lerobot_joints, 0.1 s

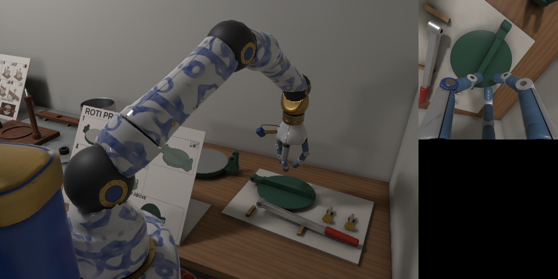R joints 43 51 9 72 -7 51 -11, 537 -362 114, 9 -4 -99, 92 -38 10, 23, tips 0 -21 146, 17 10 146, -16 10 147. Torso joints 589. Base. Camera -388 -242 640, 89 12 -44, 14 -99 1
{"j1.pos": 43.3, "j2.pos": 51.4, "j3.pos": 9.3, "j4.pos": 72.4, "j5.pos": -7.2, "j6.pos": 51.3, "j7.pos": -11.1, "grip.pos": 16, "thumb_x.pos": 0.0, "thumb_y.pos": -20.8, "thumb_z.pos": 146.5, "index_x.pos": 16.6, "index_y.pos": 9.6, "index_z.pos": 146.3, "middle_x.pos": -16.5, "middle_y.pos": 9.6, "middle_z.pos": 146.6, "t1.pos": 588.6, "forward.pos": 0.0, "left.pos": 0.0, "turn_left.pos": 0.0}

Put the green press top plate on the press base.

{"j1.pos": 43.3, "j2.pos": 52.1, "j3.pos": 9.1, "j4.pos": 73.2, "j5.pos": -7.3, "j6.pos": 49.7, "j7.pos": -11.0, "grip.pos": 25, "thumb_x.pos": 0.0, "thumb_y.pos": -26.4, "thumb_z.pos": 146.3, "index_x.pos": 22.2, "index_y.pos": 13.0, "index_z.pos": 146.5, "middle_x.pos": -22.1, "middle_y.pos": 13.0, "middle_z.pos": 146.8, "t1.pos": 588.6, "forward.pos": 0.0, "left.pos": 0.0, "turn_left.pos": 0.0}
